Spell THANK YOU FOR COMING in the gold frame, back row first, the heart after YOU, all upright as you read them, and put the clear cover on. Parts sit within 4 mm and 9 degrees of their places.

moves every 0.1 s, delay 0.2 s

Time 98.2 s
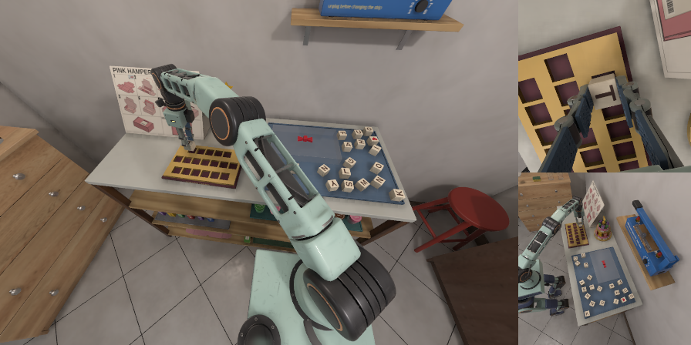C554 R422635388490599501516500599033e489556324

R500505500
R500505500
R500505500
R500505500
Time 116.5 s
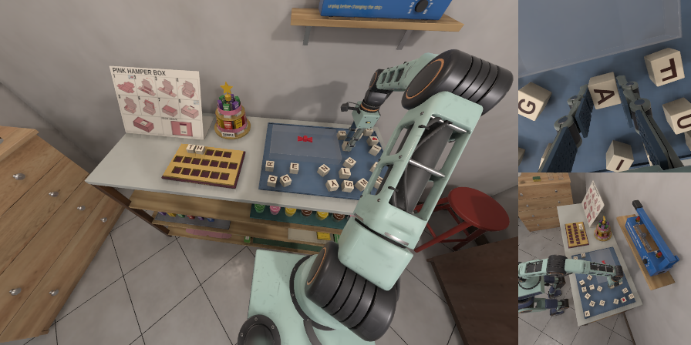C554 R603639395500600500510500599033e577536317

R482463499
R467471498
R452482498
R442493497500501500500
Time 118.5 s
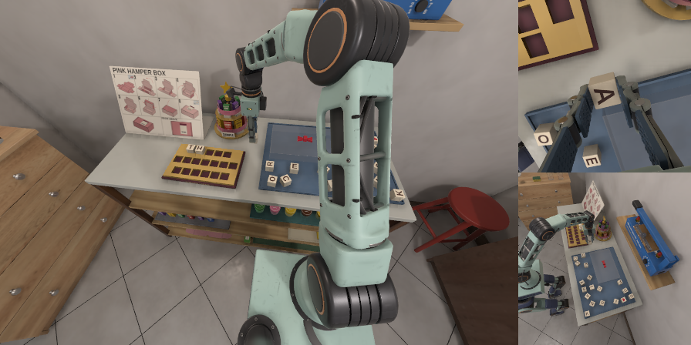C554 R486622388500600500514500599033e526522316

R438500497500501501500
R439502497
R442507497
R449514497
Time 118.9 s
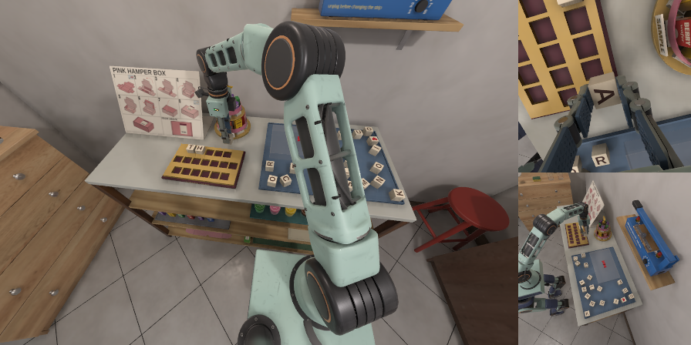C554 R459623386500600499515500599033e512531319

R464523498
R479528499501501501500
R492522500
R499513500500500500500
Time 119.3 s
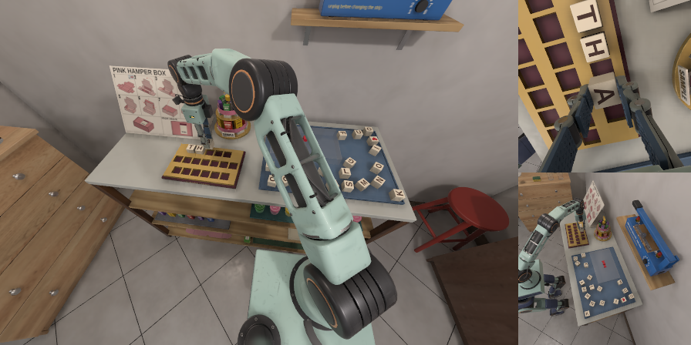C554 R443631385500600500516500599033e501541322

R501505501
hold
R500500500
hold
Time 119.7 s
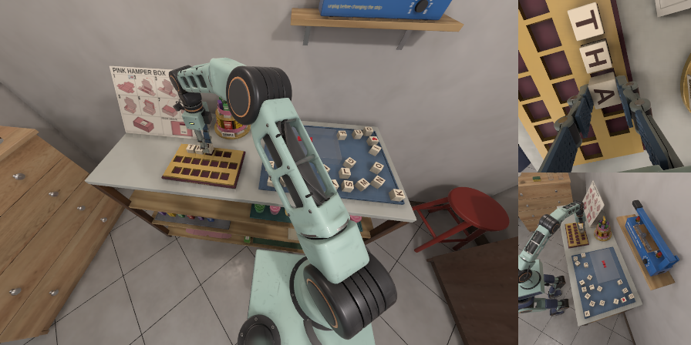C554 R442635385500600500516500599033e500542323

hold
R500502500
R499504500
R499506500
R500505500
R500505500
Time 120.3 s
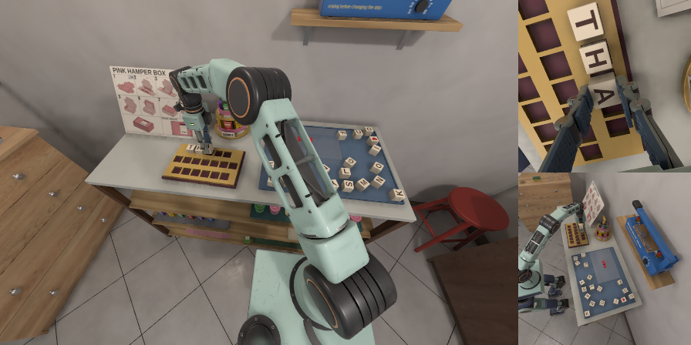C554 R442636385500600500516500599033e500543323

R500505501
R500505500
R500504500
R500504500
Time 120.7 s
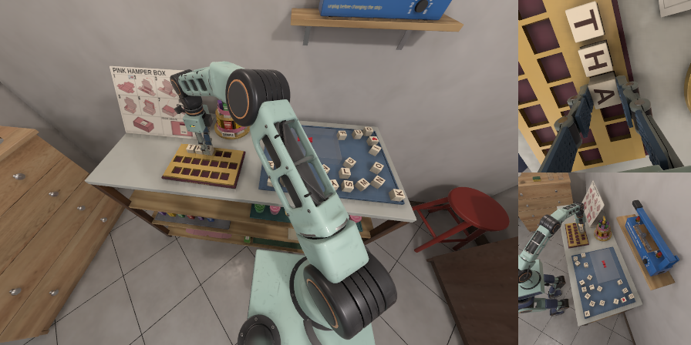C554 R442639385500600500516500599033e500544324

R500505500
hold
hold
R500501500500500500510
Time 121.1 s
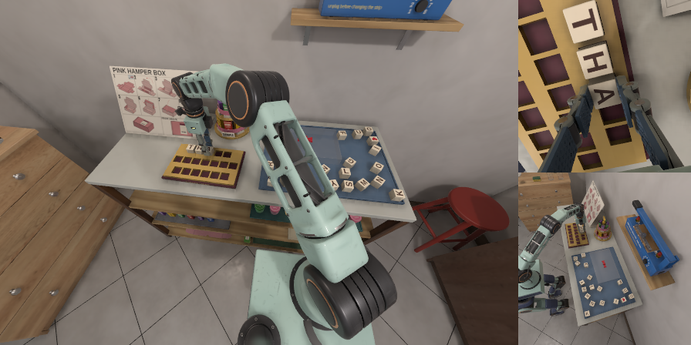C554 R442640385500600500516500599033e499544324

hold
hold
hold
R500498500
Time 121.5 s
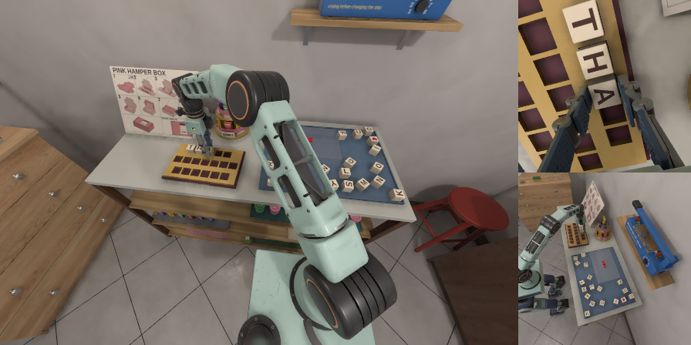C554 R442641385500600500516500599042e499544324

R500494500
R501488500
R505481499500502500500
R512477497500505500500
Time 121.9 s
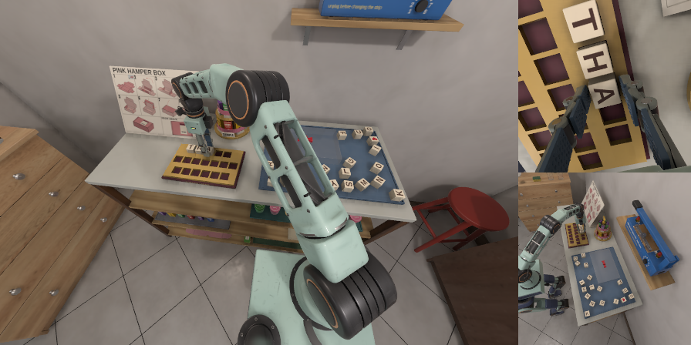C554 R442639385500600500516500599043e500543323

R527483494500510500500
R540492491500514500500
R551498488499518500500
R556500486499520500500
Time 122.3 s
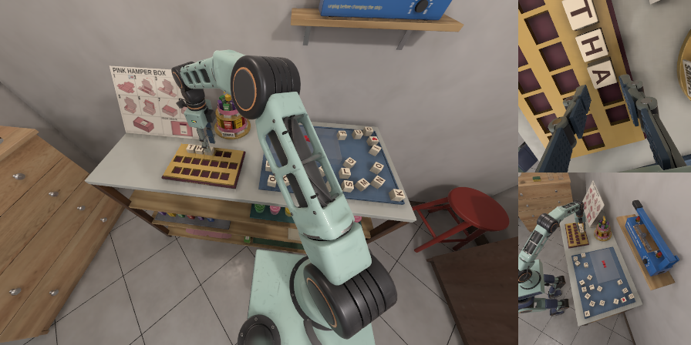C554 R450631384500600500526500596043e507533319

R559500486500521500500
R559500486500522500500
R559500486499522499500
R558500486499521499500
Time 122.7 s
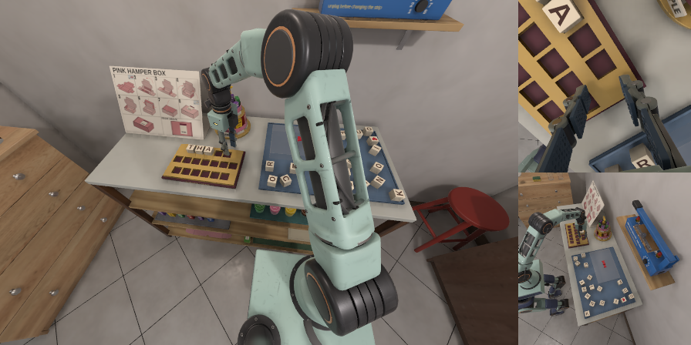C554 R475631378499600501554500584043e520520311

R558500487499521500500
R558499487499521500500
R558500487499521499500
R557500486500520499500
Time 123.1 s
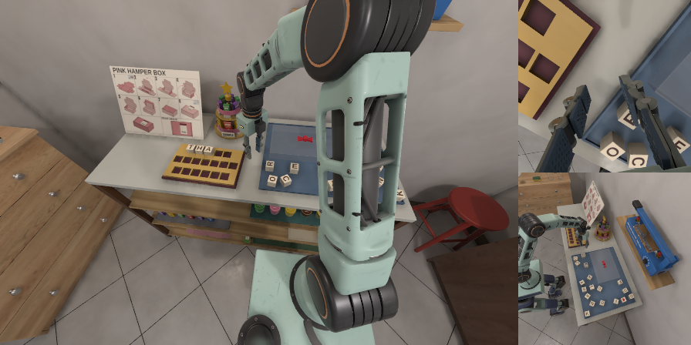C554 R501631372499600500578500562043e529512303

R558500486500521499500
R559500486499521500500
R558500487499521500500
R558500487500521499500
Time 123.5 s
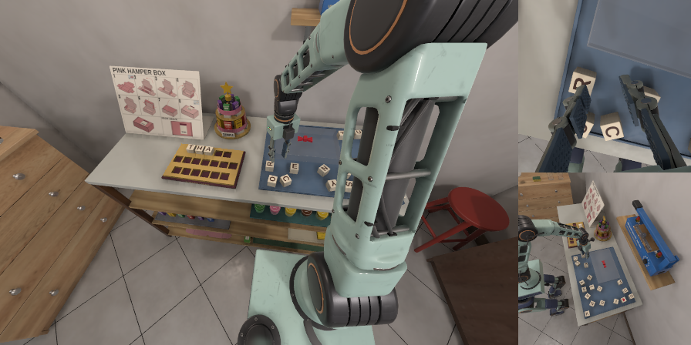C554 R526631366500600501594500534043e537508296

R557500486500521499500
R558500486499521499500
R558500487499521500500
R558500487500521500500
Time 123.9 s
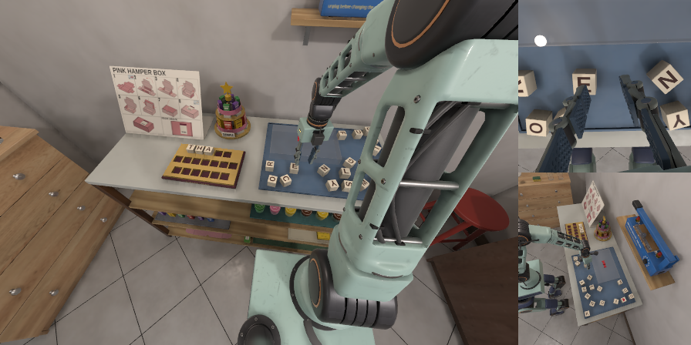C554 R551631361500600500600500503043e543506292

R558500487500521499500
R558500487500521499500
R557500487500521499500
R558500486500521499500
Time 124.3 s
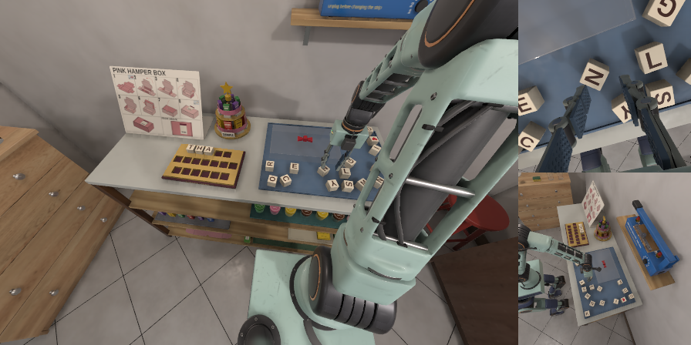C554 R577631355499600500596501471043e550507292

R558500486500521499500
R557500487500520500500
R551501488500518500500
R543502490499516499500
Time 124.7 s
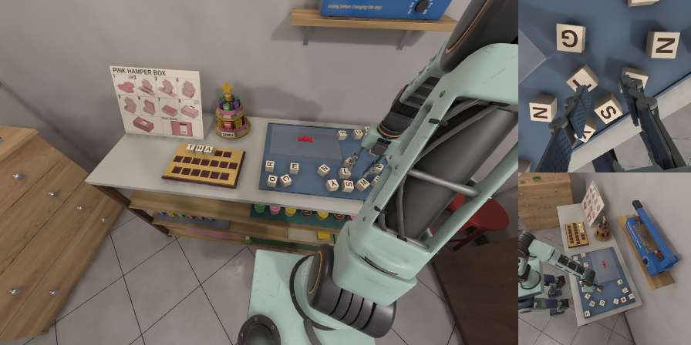C554 R602631349500600500582501443043e559510295

R527505494500510499500
R513507497500505499500
R504505499
R501501500
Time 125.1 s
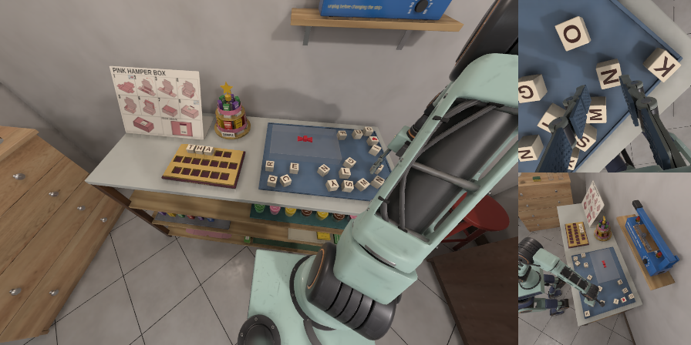C554 R618633346499600500569501428043e564513297

hold
hold
R502505500
R504510500
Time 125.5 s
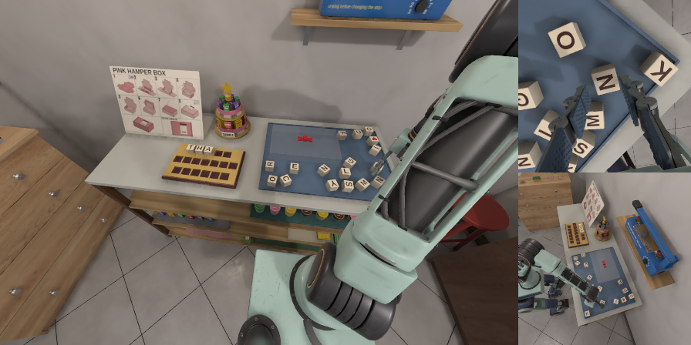C554 R618633345500600500569500427043e564513298

R504513500
R501514500
R499512500
R500510501
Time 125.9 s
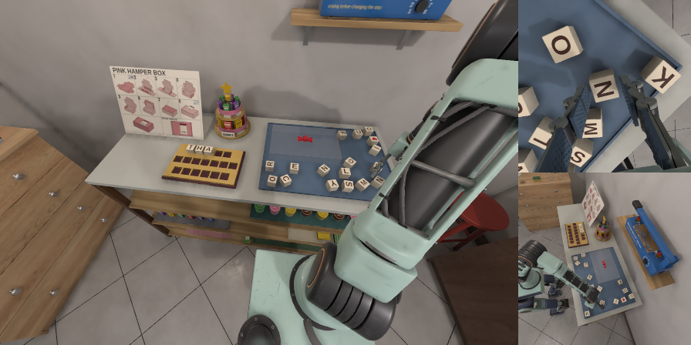C554 R620638345500600500569500427043e566515300

R500506500
R500502500500500500485
hold
hold
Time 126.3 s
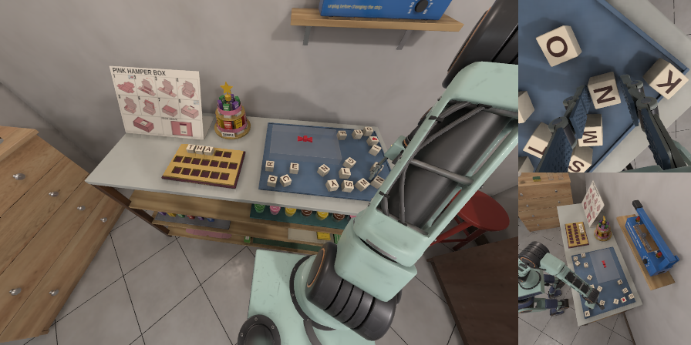C554 R620641345500600500569500427041e567517301

hold
hold
R500495500500500500494
R500488500
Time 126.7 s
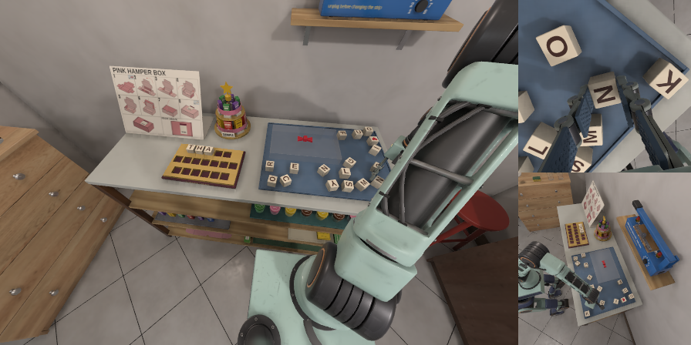C554 R620641346500600500569500427033e567517301

R498475500
R494468501500501500500
R483472504500503500500
R470484507500505500500
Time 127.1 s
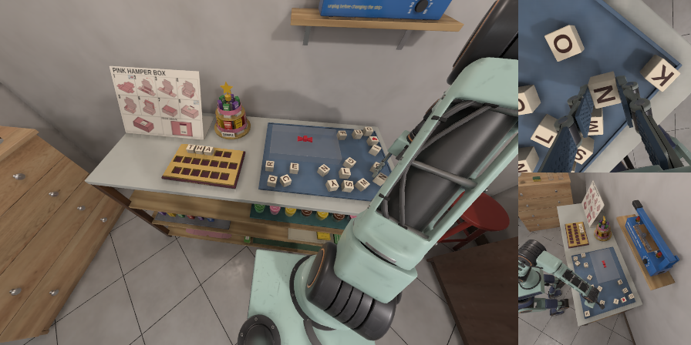C554 R618632346500600500568500427033e564513297

R456493511500507500500
R446498514500509500500
R441500514499509501500
R440500514500509501500
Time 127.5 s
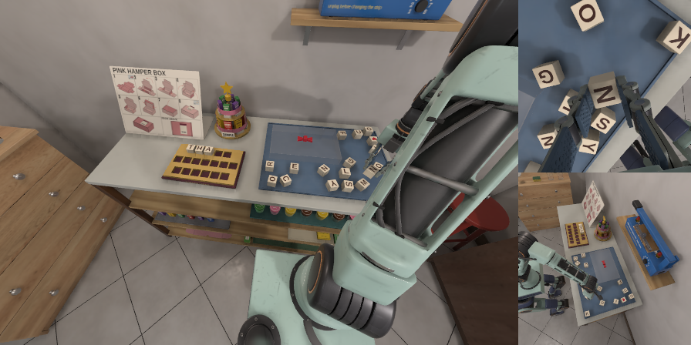C554 R601627350501600500560500420033e554508294

R440500515500509501500
R440500515500510501500
R439500514500510501500
R440499514500509500500
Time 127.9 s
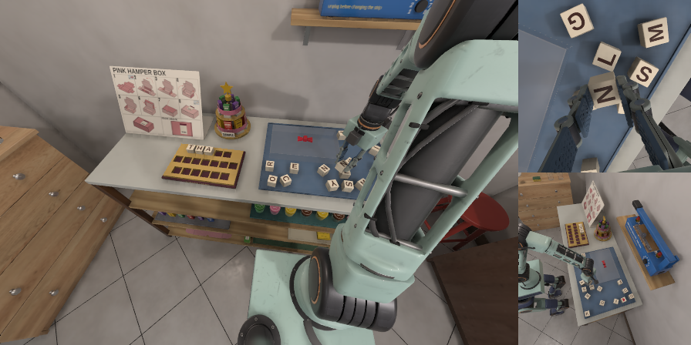C554 R574628356500600500548500413033e544506292

R440500514500509500500
R440501515500510501500
R441500515501510501500
R440499515501510501500
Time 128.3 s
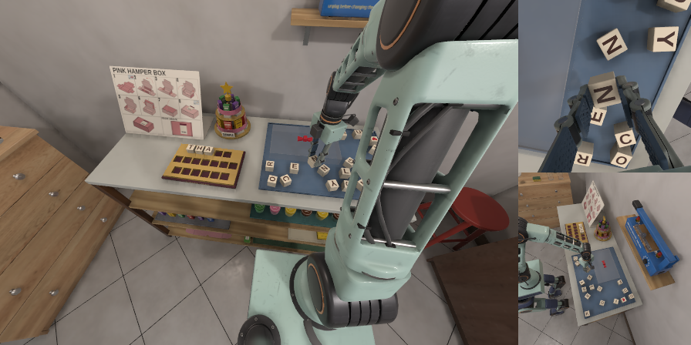C554 R548627362501600499536499407033e535506292

R439500514500509500500
R440501515500509500500
R440500515500510501500
R441500514501510501500
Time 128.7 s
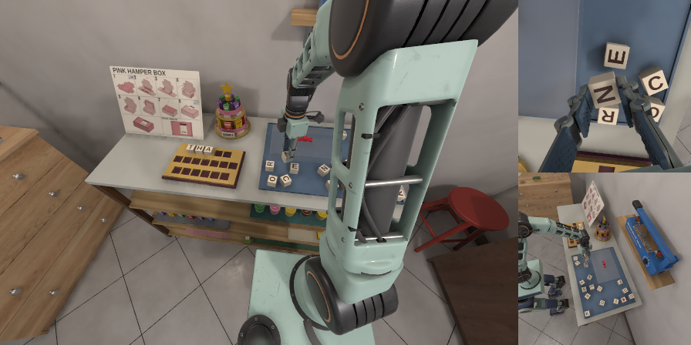C554 R521627368501600499522499402033e525509296

R440500514501509501500
R440500515501509501500
R441500515500510501500
R440500515500510500500
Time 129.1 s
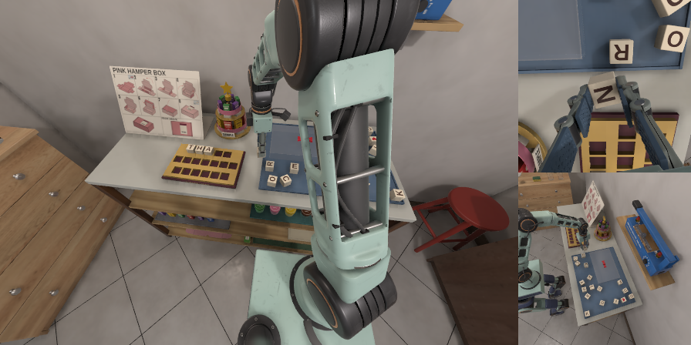C554 R495627375500600500508500400033e514514301

R440500515501509500500
R441500514501509501500
R445501513501509501500
R451504512501508501500
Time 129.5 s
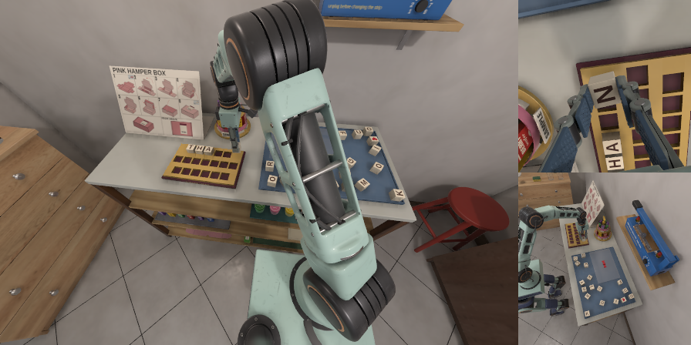C554 R469627381501600499493500400033e501524307

R465511509501505501500
R481518506500503501500
R492517503
R498512501
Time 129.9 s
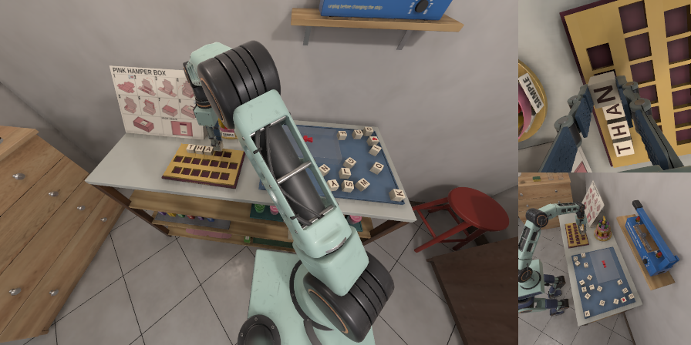C554 R453632384500600500484500401033e492534311

R500505499
hold
R500500500
hold
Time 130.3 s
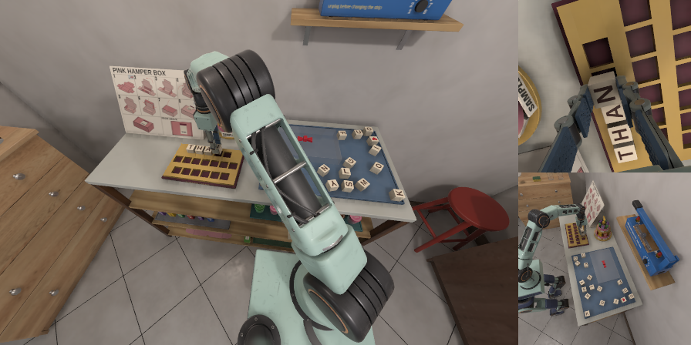C554 R453635384500600500484500401033e492535312

hold
R500502499
R500504498
R500505498
R500505500
R500505500
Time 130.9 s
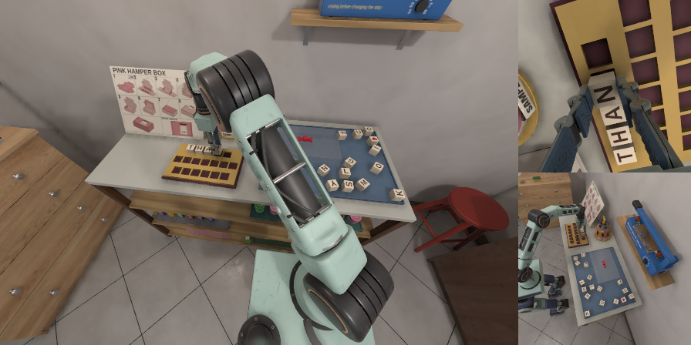C554 R453636384500600500484500401033e492535312

R500505500
R500505500
R500506500
R500500500
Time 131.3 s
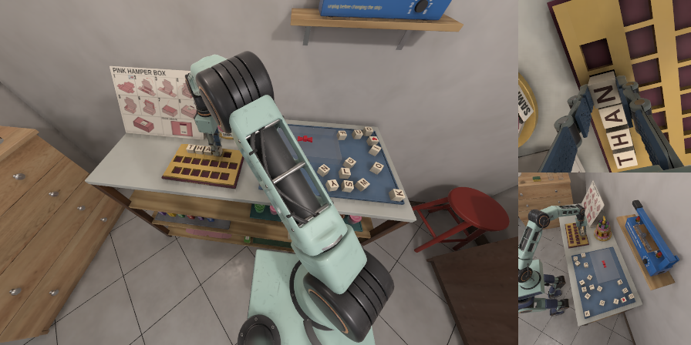C554 R453638384500600500484500401033e491536312

hold
hold
hold
hold
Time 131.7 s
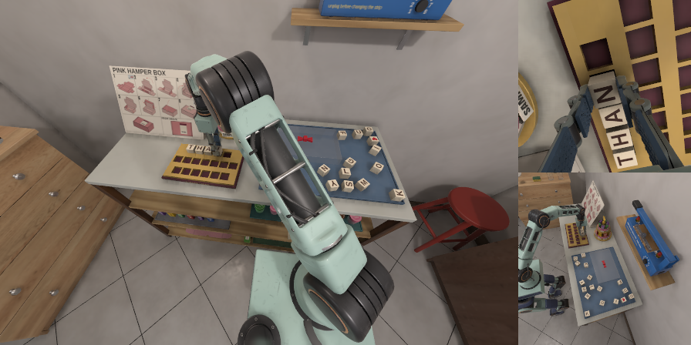C554 R453638384500600500484500401033e491536312

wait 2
R501499500
R501498500
hold
R500500500
R500502500
R500504500
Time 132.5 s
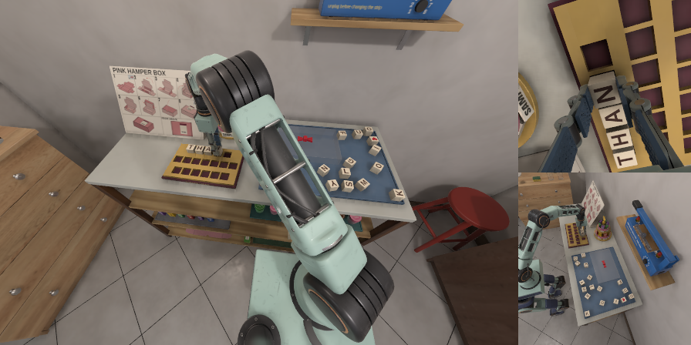C554 R453637384500600500484500401033e492535312

R500506500
R500506500
R500505500
R500504500
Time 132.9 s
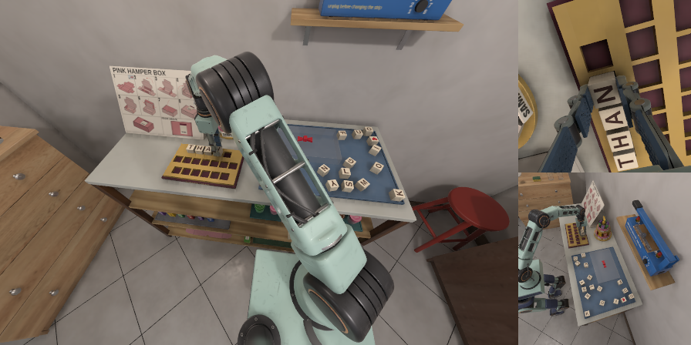C554 R453639384500600500484500401033e491536313

hold
hold
R500501500500500500510
hold
